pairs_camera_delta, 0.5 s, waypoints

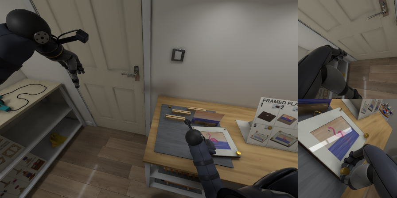R 297 292 633, 0 75 67, 99 -10 11, 14, tips 16 32 125, 24 60 125, 6 61 125, -10 42 56, -22 42 51. L -295 -91 471, 0 75 67, 29 64 -72, 96, tips 15 12 123, 21 -106 124, 4 -106 125, -13 -107 122, -28 -104 102. Base. Camera 686, 0 -75 -66

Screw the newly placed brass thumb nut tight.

R: position x=+0 y=+0 z=-1 rotation rx=-0.1 ry=-5.6 rz=-5.2 grip=+4 thumb thumb_x=+0 thumb_y=-2 thumb_z=+0 index index_x=+0 index_y=+2 index_z=+0 middle middle_x=+0 middle_y=+2 middle_z=+0 ring ring_x=+0 ring_y=+0 ring_z=+0 little little_x=+0 little_y=+0 little_z=+0 | L: position x=-1 y=+0 z=+1 | base forward=+0 left=+0 turn_left=+0.0
